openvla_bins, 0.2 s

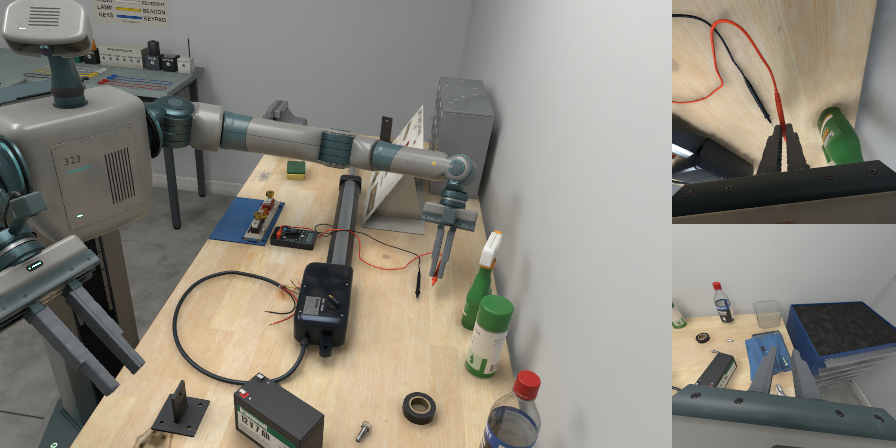R -249 170 604, 68 73 -1, -47 43 -77, 27. L 248 120 1292, -23 97 1, 94 22 -26, 8. Base. Camera 1721, 6 -86 -51

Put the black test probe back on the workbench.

128 128 128 128 128 128 54 128 141 136 128 128 128 0 128 128 128
